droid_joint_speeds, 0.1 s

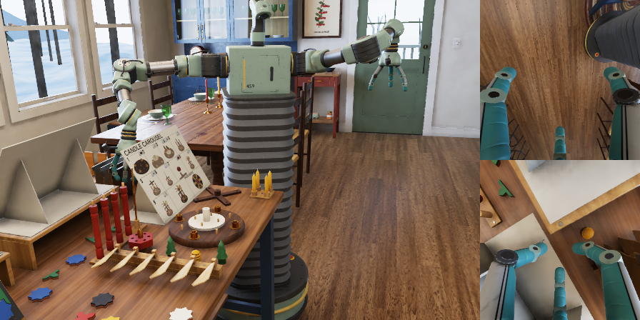R joints 93 83 -124 99 -124 59 3, 397 -544 118, 21 -14 -97, -97 -12 -19, 47, tips 0 -32 147, 27 16 147, -27 15 147. L joints 102 20 66 119 -63 -126 -9, 170 587 388, 1 0 -100, 0 -100 0, 142, tips 0 82 147, 71 -41 147, -71 -41 147. Torso joints 485. Base. Camera 2014 -241 672, -95 8 -30, 10 99 -3

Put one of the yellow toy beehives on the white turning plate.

[-0.01, 0.00, 0.01, 0.00, 0.00, 0.00, 0.00, 0.67, 0.000, 0.000, 0.000, 0.000, 0.000, 0.000, 0.000, 0.000, 0.000, 0.00, 0.00, 0.00, 0.00, 0.00, 0.00, 0.00, 0.00, 0.000, 0.000, 0.000, 0.000, 0.000, 0.000, 0.000, 0.000, 0.000, 0.000, 0.000, 0.000, 0.00]
